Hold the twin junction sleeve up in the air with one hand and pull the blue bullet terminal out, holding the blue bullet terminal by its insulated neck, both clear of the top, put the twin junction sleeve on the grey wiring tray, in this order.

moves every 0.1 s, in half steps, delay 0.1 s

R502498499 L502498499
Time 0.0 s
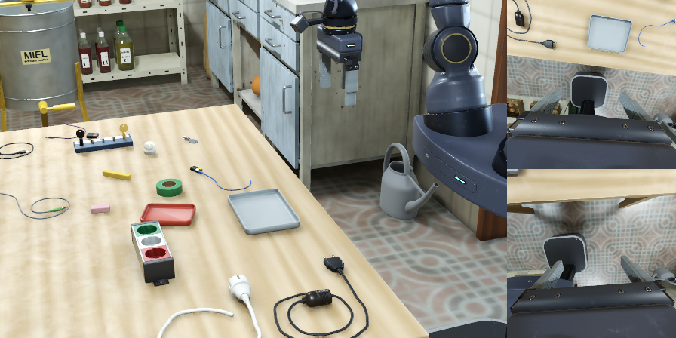C524 R548647709500600500469500595110e612546725 L539625619500600500469500595110e611549592

B503497496
B509491486
L501500502 B519482472
B528473459
R498502504 B535464448
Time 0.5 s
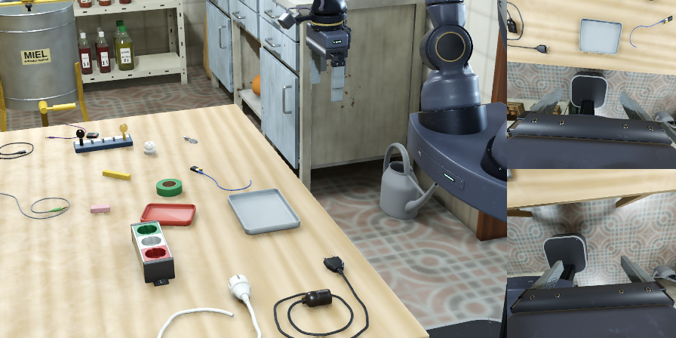C524 R545647717500600500474500597110e610546729 L532625628500600500474500597110e604549596

B539459440
B543455434
B545453431
B543454433
B542456436
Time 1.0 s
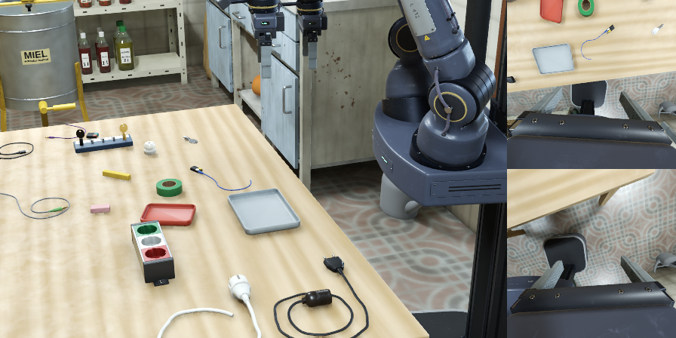C524 R534647759500600500499500600110e600546755 L498625676500600500499500600110e559549629

B537462444
B531469454
B522477466
B513487480
hold
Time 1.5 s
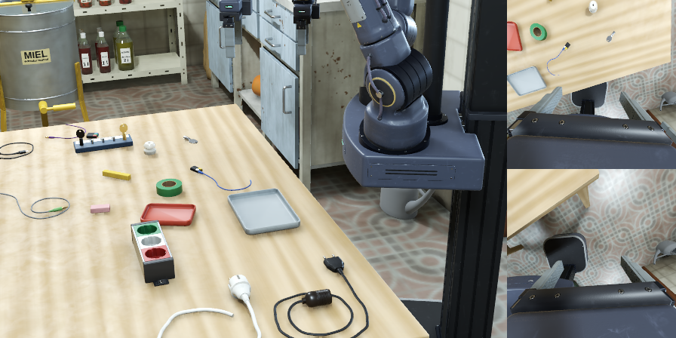C524 R534647785500600500514500599110e598546770 L486625708500600500514500599110e540549650

hold
hold
hold
hold
hold
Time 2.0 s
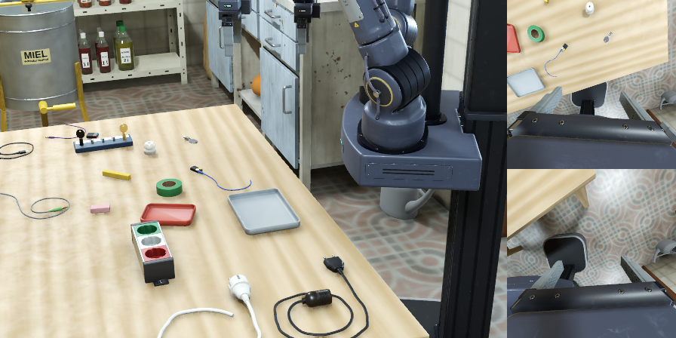C524 R534647785500600500515500599110e598546771 L486625709500600500515500599110e538549653

hold
R498500484501500502460 L496510491498504497460
R493500470501500504460 L485526483497510492460
R490500460499498506460 L478540477494516489460
R490500453499498506460 L473546470495518486500
